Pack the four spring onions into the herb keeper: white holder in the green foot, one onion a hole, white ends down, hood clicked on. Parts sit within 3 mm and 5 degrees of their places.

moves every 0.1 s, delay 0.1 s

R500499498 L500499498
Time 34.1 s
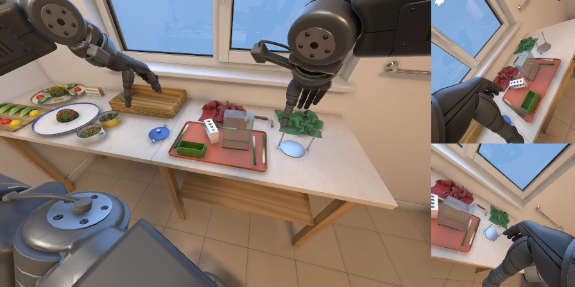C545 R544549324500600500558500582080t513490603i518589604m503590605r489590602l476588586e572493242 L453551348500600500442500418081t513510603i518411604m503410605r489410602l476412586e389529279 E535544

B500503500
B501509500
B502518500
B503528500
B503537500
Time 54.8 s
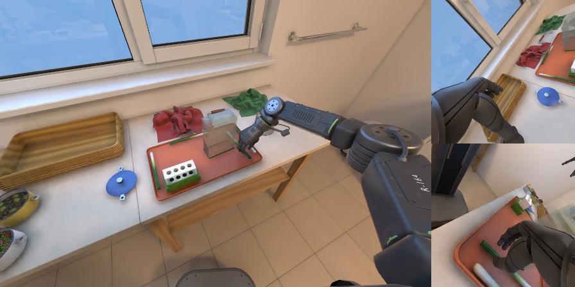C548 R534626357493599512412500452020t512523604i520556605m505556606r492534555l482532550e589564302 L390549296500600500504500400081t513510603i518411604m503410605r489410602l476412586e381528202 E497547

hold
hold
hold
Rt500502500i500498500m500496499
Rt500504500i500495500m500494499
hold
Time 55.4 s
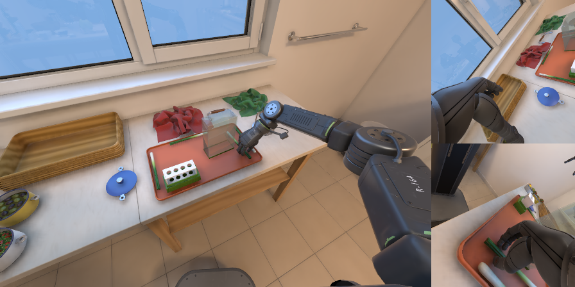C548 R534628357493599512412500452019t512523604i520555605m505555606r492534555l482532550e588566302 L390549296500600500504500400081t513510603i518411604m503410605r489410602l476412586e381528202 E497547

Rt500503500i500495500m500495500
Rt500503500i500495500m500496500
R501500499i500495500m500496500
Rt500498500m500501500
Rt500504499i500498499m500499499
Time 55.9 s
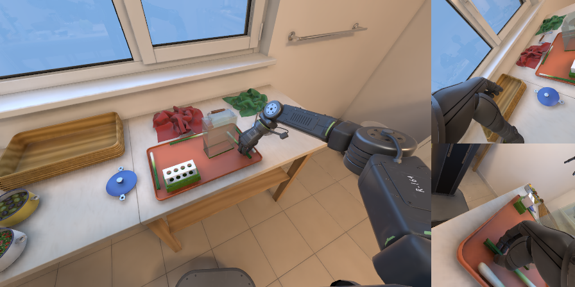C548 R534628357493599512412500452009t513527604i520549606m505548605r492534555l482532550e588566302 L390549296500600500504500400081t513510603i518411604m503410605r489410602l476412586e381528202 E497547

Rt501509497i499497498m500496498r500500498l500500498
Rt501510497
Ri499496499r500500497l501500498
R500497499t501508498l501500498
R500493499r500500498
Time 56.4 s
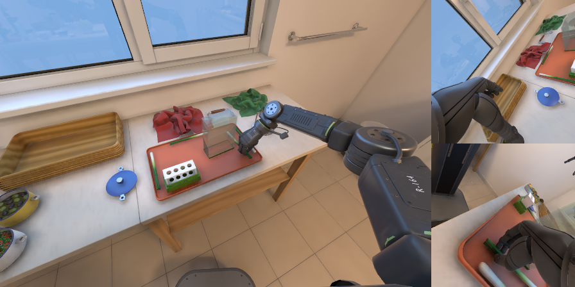C548 R534628357493599512412500452007t513528604i520548605m506548605r492534553l482533548e588566302 L390549296500600500504500400081t513510603i518411604m503410605r489410602l476412586e381528202 E497547

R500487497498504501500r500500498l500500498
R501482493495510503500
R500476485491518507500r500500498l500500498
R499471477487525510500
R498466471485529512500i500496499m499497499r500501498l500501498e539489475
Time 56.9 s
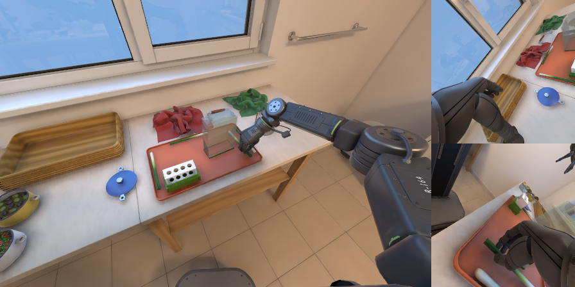C548 R533624355492599508408496461004t513530603i519547605m506546604r492533550l482533546e592564300 L390549296500600500504500400081t513510603i518411604m503410605r489410602l476412586e381528202 E497547

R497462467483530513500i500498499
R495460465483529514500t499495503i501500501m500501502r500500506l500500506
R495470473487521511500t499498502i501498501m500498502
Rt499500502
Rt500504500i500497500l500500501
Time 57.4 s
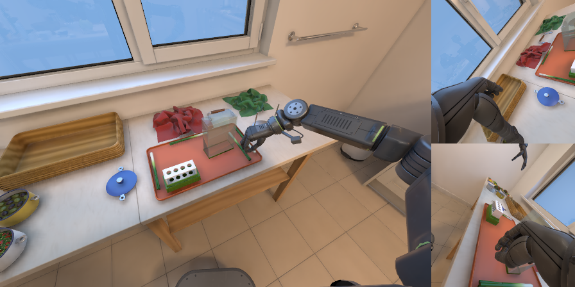C548 R531609343475597494403475502000t513532604i520544606m505544605r492533554l482533549e607560289 L390549296500600500504500400081t513510603i518411604m503410605r489410602l476412586e380528202 E497547

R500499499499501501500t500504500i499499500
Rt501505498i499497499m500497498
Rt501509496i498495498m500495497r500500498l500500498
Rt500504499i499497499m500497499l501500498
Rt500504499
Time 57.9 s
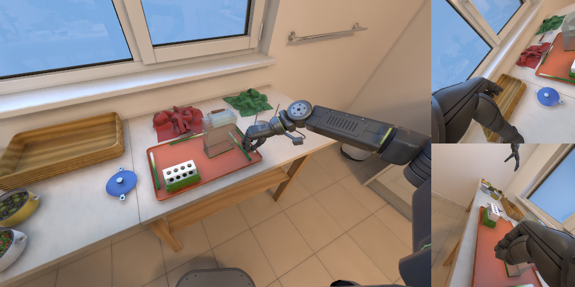C548 R531608341473596492404473506000t513535604i520541605m505542605r492534555l482533550e608560287 L390549296500600500504500400081t513510603i518411604m503410605r489410602l476412586e380528202 E497547

R501500500501498498500t500502500i500500499m500501500
R501502502503494496500t500495500i501506500m500507500r500500501l500500501
R502506507505488492500t500490500i501509500m500513500r500500502
R505511512508482489500t500488500i501512500m500512500
R507518516508478487500t500492500i500509500l500500501
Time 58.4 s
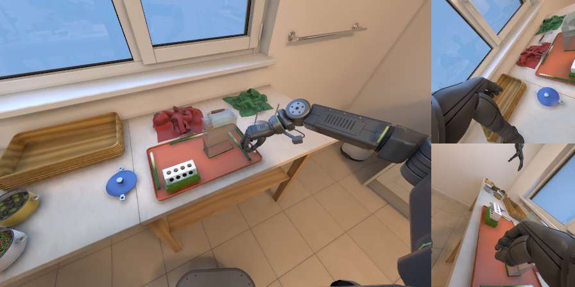C548 R531609342477597493403477500004t512531604i520546605m505548605r492534554l482533549e607559289 L390549296500600500504500400081t513510603i518411604m503410605r489410602l476412586e380528202 E497547

R509523518508476486500
R508525517506477487500
R507524514505480489500
R505519510503484492500
R503513506502489495500
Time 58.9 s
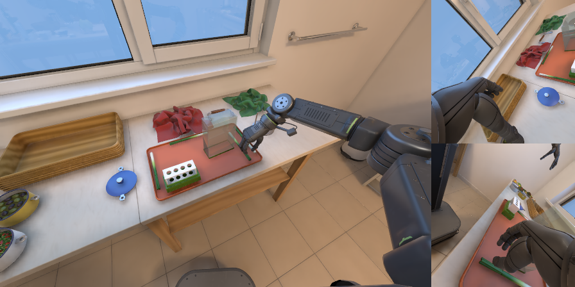C548 R535618349495600498405495468020t512523604i520555605m505556605r492534555l482533550e595561298 L390549296500600500504500400081t513510603i518411604m503410605r489410602l476412586e381528202 E497547

R501506503501493497500
Re494498503
hold
hold
hold
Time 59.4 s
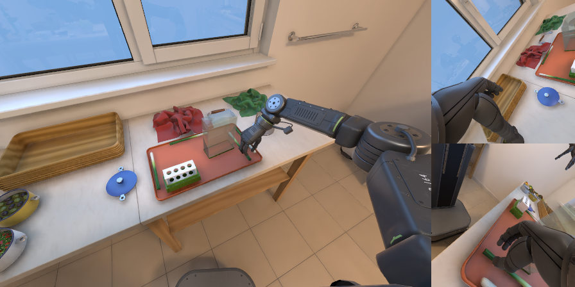C548 R535621351500600500409500458020t512523604i520555605m505556605r492534555l482533550e591562301 L390549296500600500504500400081t513510603i518411604m503410605r489410602l476412586e381528202 E497547

R501506499
R501513499
R501519499
R500519499
R500516499
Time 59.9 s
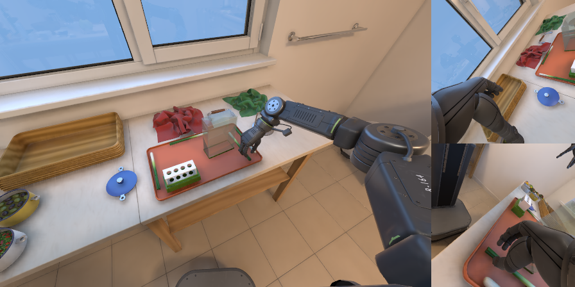C548 R535624351500600500409500458020t512523604i520555605m505556605r492534555l482533550e590563301 L390549296500600500504500400081t513510603i518411604m503410605r489410602l476412586e381528202 E497547

R500511499
R501506498
hold
hold
hold
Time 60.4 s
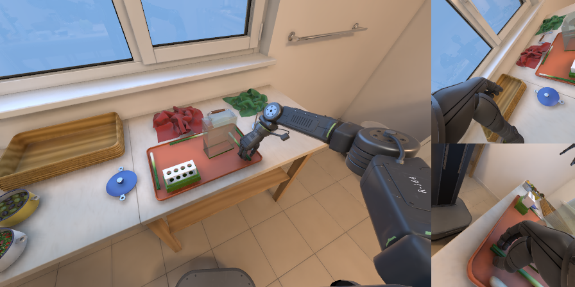C548 R535629351500600500409500458020t512523604i520555605m505556605r492534555l482533550e589566301 L390549296500600500504500400081t513510603i518411604m503410605r489410602l476412586e381528202 E497547

Rt501503500i500498500m500497500
Rt501505500i500495500m500495500
Rm500495500
Rt500505500i500495500m500495500
Rt500505500i500495500m500495500
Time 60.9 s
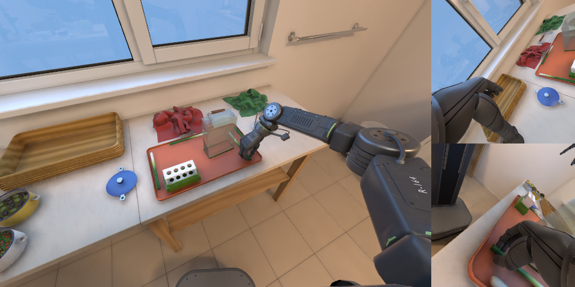C548 R535629351500600500409500458012t513526605i520551605m505551605r492534555l482533550e589566301 L390549296500600500504500400081t513510603i518411604m503410605r489410602l476412586e381528202 E497547

R500501499t500501500m500499500
Rt501506498i499499499m500498499
Rt501511496i498497498m500497497r500500498l500500498
Rm500497498
R500497499i499496499m500496498r500500497l501500498
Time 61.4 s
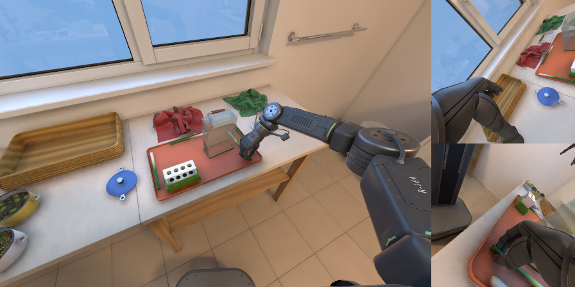C548 R535629351501600500409500458009t513528604i520549605m506549605r492534554l482533549e589566302 L390549296500600500504500400081t513510603i518411604m503410605r489410602l476412586e381528202 E497547

R500493499500501501500l501501498
R500487499499502501500i500495499r500500498
R501482499498505501500r500500498l500500498e505490499
R501476497496509502500e509488497
R501470496494514503500r500500498l500500498e513485495
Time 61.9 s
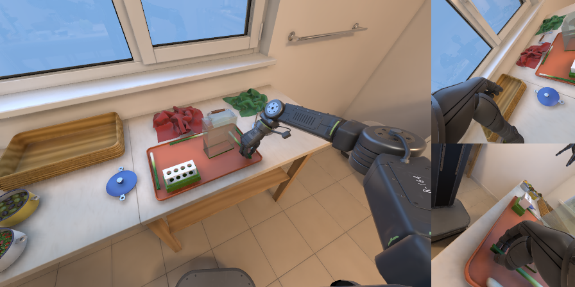C548 R535625351500600498408499461009t513528604i520549606m506549605r492534551l483533546e590564301 L390549296500600500504500400081t513510603i518411604m503410605r489410602l476412586e381528202 E497547

R499461491491521505500
R498452486488527507500
R495447480485531509500r499501498l500501499
R492445477484532511500
R487446475484532513500e532484474
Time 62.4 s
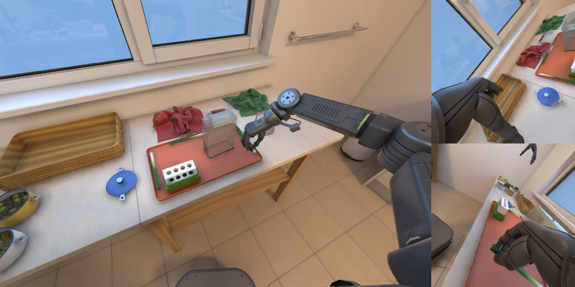C548 R534607346489598486401488495009t513528604i520549606m506549605r492534548l482534544e599557296 L390549296500600500504500400081t513510603i518411604m503410605r489410602l476412586e381528202 E497547

R483447475484531514500e529484473
R478449474483531516500r500501499l500501499e525486474
R473450474483530517500e521488477
R467452474482529518500e516489481
R462452475482528519500e512486485
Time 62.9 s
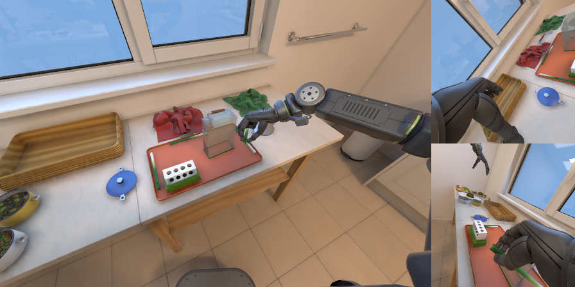C548 R524586336460588476413473542009t513528604i520549606m506549605r492535547l482535543e611552285 L390550296500600500504500400081t513510603i518411604m503410605r489410602l476412586e380528202 E497547

R456455477481527521500e504482493
R450457479481525522500
R444461481480523523500
R439464483478521524500
R435471485476519524500
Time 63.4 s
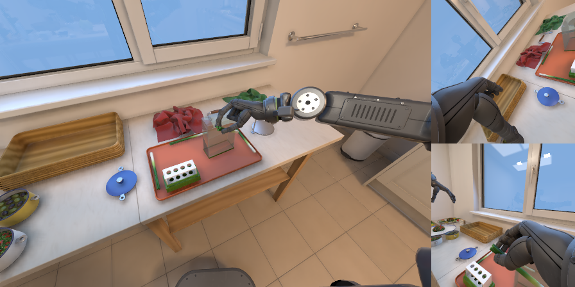C548 R503567328428565475445468577009t513528604i520549606m506549605r492535547l482535543e612542283 L390549296500600500504500400081t513510603i518411604m503410605r489410602l476412586e380528202 E497547

R434479488475516524500e447449531
R437491493474514522500e443472535
R442503496474511521500e447499537
R454514499476508518500e458519534
R467520499479505515500
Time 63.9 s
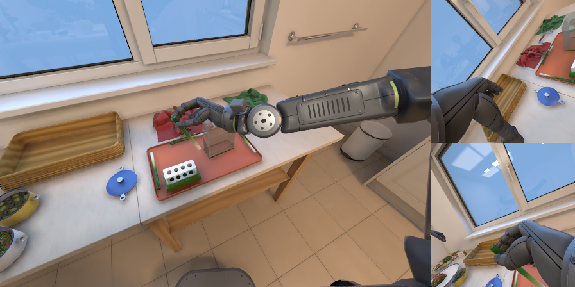C548 R476560325408529475470485594009t513528604i520549606m506549605r492535547l482535543e593526295 L390549296500600500504500400081t513510603i518411604m503410605r489410602l476412586e381528202 E497547

R481520499484503510500
R491517499489501506500
R497510499
R500505499498500502500
hold
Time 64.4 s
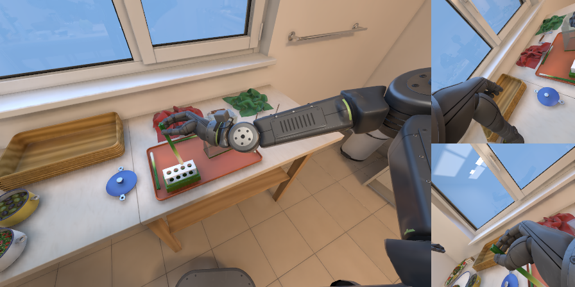C548 R469567324404513474474500597009t513528604i520549606m506549605r492535547l482535543e586536303 L390549296500600500504500400081t513510603i518411604m503410605r489410602l476412586e381528202 E497547

R501500499
hold
hold
R500501499498500503500
R500502499496500507500
R500502500495500509500
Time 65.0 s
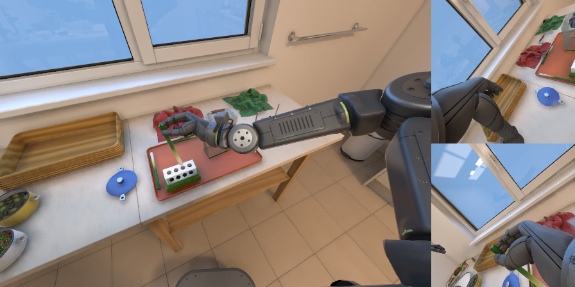C548 R469567324404511474474500597009t513528604i520549606m506549605r492535547l482535543e586538303 L390549296500600500504500400081t513510603i518411604m503410605r489410602l476412586e381528202 E497547

R500503500496500510500
R500508499497500507500
R501515499
R501520499
R501524499
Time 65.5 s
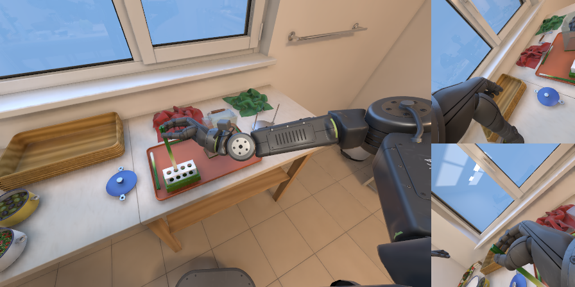C548 R468570325403500474474503596009t513528604i520549606m506549605r492535547l482535543e587549304 L390549296500600500504500400081t513510603i518411604m503410605r489410602l476412586e381528202 E497547

R501527499
R501529499
R501530499
R502529499
R502525499
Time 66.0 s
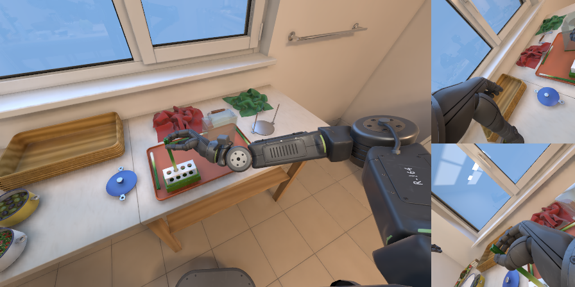C548 R468582325403499474474503596009t513528604i520549606m506549605r492535547l482535543e586560304 L390549296500600500504500400081t513510603i518411604m503410605r489410602l476412586e381528202 E497547

R502520499
R501515499t502509498i499495498r500501500
R501511499
hold
hold
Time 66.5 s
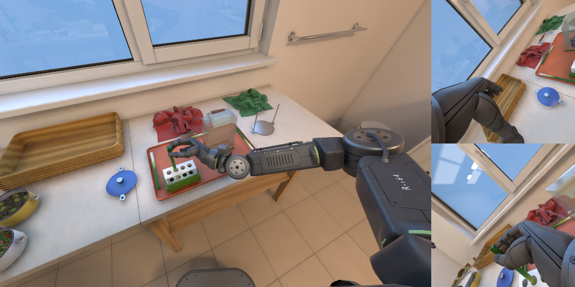C548 R469589325403500474474503597009t513528605i520549605m506549605r492536547l482535543e586567303 L390549296500600500504500400081t513510603i518411604m503410605r489410602l476412586e381528202 E497547

hold
R501498499
R501495499
R501495499501500499500
R501497499
R502500499
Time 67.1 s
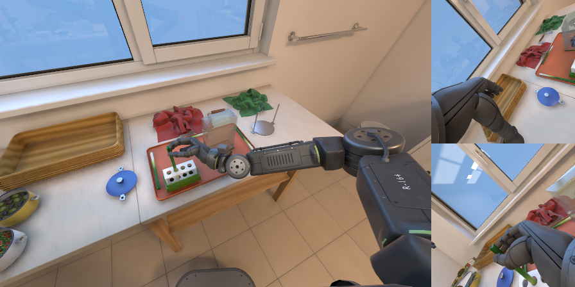C548 R469589325403500474474502596009t513528605i520549605m506549605r492536547l482535543e586567303 L390549296500600500504500400081t513510603i518411604m503410605r489410602l476412586e381528202 E497547

R502501499
R501502499
R501503499
hold
hold
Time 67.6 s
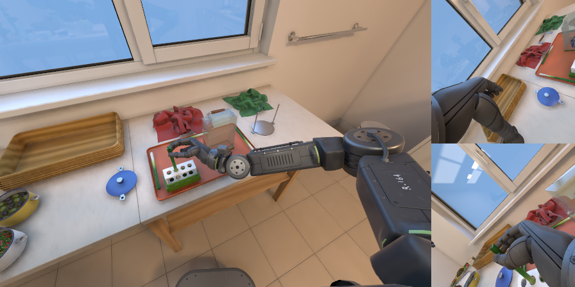C548 R469590325403501474474502597009t513528605i520549605m506549605r492536547l482535543e586567303 L390549296500600500504500400081t513510603i518411604m503410605r489410602l476412586e381528202 E497547

Rt500509497m499496499
hold
hold
R501498499
R501495499501500500500
hold
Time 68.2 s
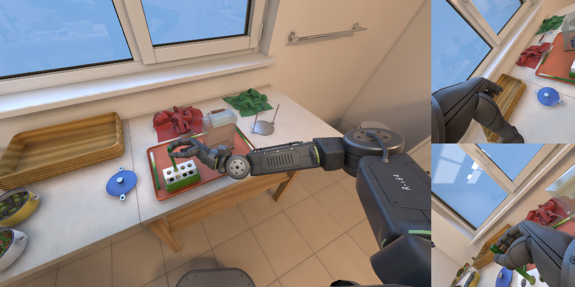C548 R469589325403501474474502597009t513528605i520549605m505549605r492536547l482535543e586567303 L390549296500600500504500400081t513510603i518411604m503410605r489410602l476412586e381528202 E497547

R501497499502500501500
R501500499
R501502499
R501502499
R501502499
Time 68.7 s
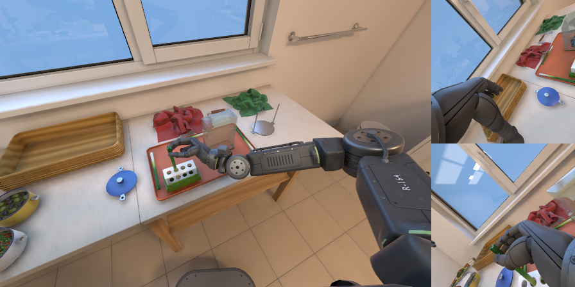C548 R469589325403500474474500597009t513527605i520549605m505549605r492536547l482535543e586567303 L390549296500600500504500400081t513510603i518411604m503410605r489410602l476412586e381528202 E497547

R501501499
R501501499
Re499498501
hold
Rt499509497i499496499m500497499
hold
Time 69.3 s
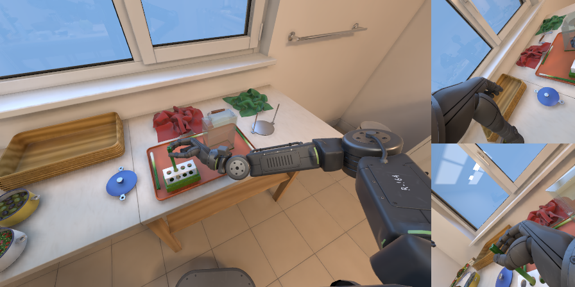C548 R469590325403500474474500597009t513528605i520549605m505549605r492536547l482535543e586568303 L390549296500600500504500400081t513510603i518411604m503410605r489410602l476412586e381528202 E497547

hold
Li501500500r500507501l500501501
Lm501500500r500532497l501517506
Li502500500m502500500r501553476l505544499
Lr502545460l506552476
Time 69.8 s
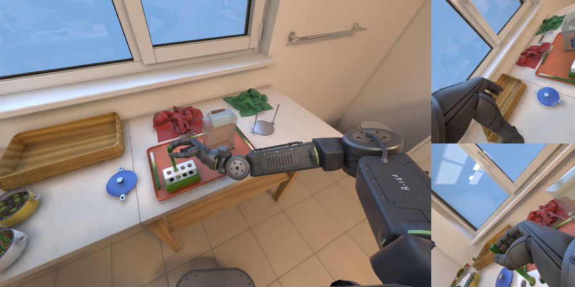C548 R469590325403500474474500597009t513528604i520549605m505549605r492536547l482535543e586567303 L390549296500600500504500400081t513510603i519411604m504410605r490433602l477424591e381528202 E497547

Lr501521460l504533460
Ll501510469
Lr500500494l500499485
Lr500500498
Rt499504499i499498499m500498499 L503504502501501500500t500495501i500508501m500506500r500500498
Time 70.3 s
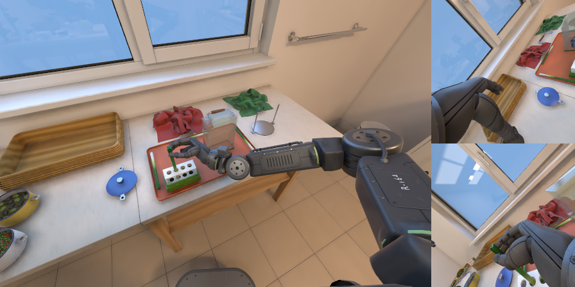C548 R469590325403500474474500597009t513528604i520549605m505549605r492536547l482535543e586567303 L390549296500600500504500400081t513511603i520411604m505410605r491467558l482467552e381528202 E497547

Rt501500500i500499500m500499500 L507511508502503500500t500489501i500514501m500511500
R503500500t500499500i500501500m500501500 L514523517504507499500t500489501i500513500m500512500
R506500501t500499500i500502500m500502500 L522535527506513499500t500488500i500511500m500512500
R514499503500500498500t499498500i500503500m500503500 L531543533508519498500t500488500i500512500m500512500
R525496506501499494500t499497500i500503500m500503500 L537548537509523499500t500488500i500512500m500512500
